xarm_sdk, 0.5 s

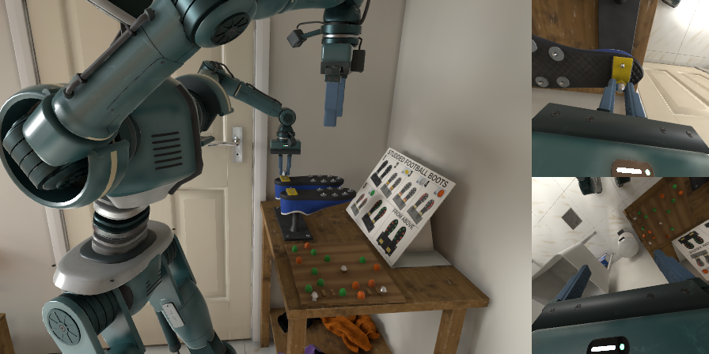R 413 52 487, 0 0 -100, 0 100 0, 110. L 191 637 177, 1 0 -100, -96 -28 0, 17. Base. Camera 475 -613 583, -26 91 -32, 96 28 2
right.set_servo_cartesian([413.1, 52.2, 487.2, -180.0, 0.0, -180.0])
right.set_gripper_position(850)
left.set_servo_cartesian([190.6, 637.1, 176.7, -179.7, -0.3, -73.8])
left.set_gripper_position(131)
base.move(0.0, 0.0, 0.0)

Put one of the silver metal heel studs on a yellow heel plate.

right.set_servo_cartesian([413.1, 52.5, 487.0, -180.0, 0.0, -180.0])
left.set_servo_cartesian([190.6, 637.5, 168.9, -179.4, -0.1, -100.9])
left.set_gripper_position(0)
base.move(0.1, -0.1, 0.0)
